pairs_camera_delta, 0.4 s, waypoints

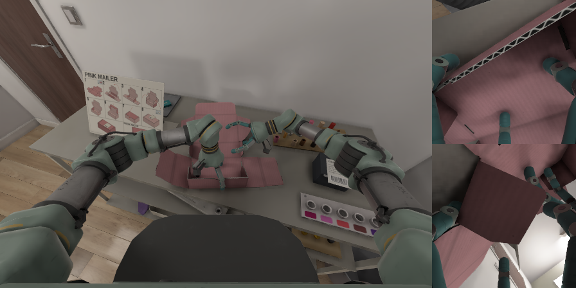R 80 -14 731, -89 32 33, -43 -28 -86, 115, tips 0 -66 147, 56 33 147, -57 33 147. L -11 124 680, 6 72 69, -100 4 5, 117, tips 0 65 147, 64 -35 145, -55 -30 147. Base. Head 0 49. Camera 615, 0 -66 -75

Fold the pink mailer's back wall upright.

R: position x=+5 y=+6 z=-46 rotation rx=+10.7 ry=-6.8 rz=-0.5 grip=+16 thumb thumb_x=+0 thumb_y=-7 thumb_z=+0 index index_x=+5 index_y=+3 index_z=+0 middle middle_x=-5 middle_y=+3 middle_z=+0 | L: position x=-2 y=+12 z=+10 rotation rx=-1.4 ry=-0.3 rz=-0.5 grip=+3 thumb thumb_x=+0 thumb_y=+4 thumb_z=+0 index index_x=-6 index_y=+2 index_z=+2 middle middle_x=-3 middle_y=-3 middle_z=+0 | base forward=+0 left=+0 turn_left=+0.0
